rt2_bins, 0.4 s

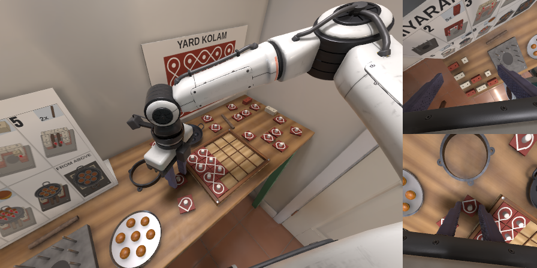R 396 -18 29, 0 0 -100, 72 -69 0, 40. L 275 430 238, 0 0 -100, 0 -100 0, 128. Base. Head -16 45. Camera 148 -22 449, 68 -19 -71, -27 -96 0

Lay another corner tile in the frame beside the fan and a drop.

0 128 128 125 128 128 129 254 128 128 128 128 128 128 0 128 128 128 128 128
